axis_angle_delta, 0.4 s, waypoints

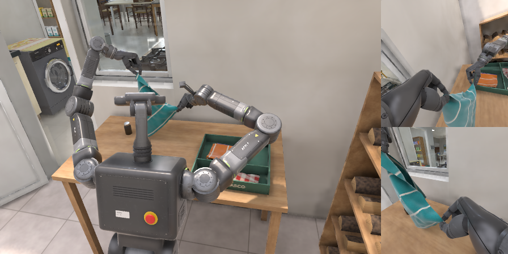R 565 -12 983, -2 65 -76, 99 14 9, 0, tips 14 41 123, 17 53 125, 7 45 63, -10 43 56, -22 42 51. L 593 181 1158, -8 -39 -92, -62 74 -26, 0, tips 14 -42 123, 17 -53 124, 7 -45 63, -10 -43 56, -22 -42 51. Base. Camera -551 -347 1605, 82 21 -53, 20 -98 -6

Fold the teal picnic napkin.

right position: 1.6 -1.9 3.4; rotation: -0.95 -0.30 0.10 9.6; thumb: 0.2 1.0 -0.4; index: 0.2 -1.1 -0.5; middle: 0.0 0.0 0.0; ring: 0.0 0.0 0.0; little: 0.1 -0.1 0.1
left position: 1.0 2.1 -2.4; rotation: -0.23 0.50 0.83 10.7; gripper: 0.0; thumb: 0.2 -0.9 -0.3; index: 0.2 0.9 -0.4; middle: 0.0 0.0 0.0; ring: 0.0 0.0 -0.1; little: 0.0 0.0 0.0
base: 0.0 0.0 0.0
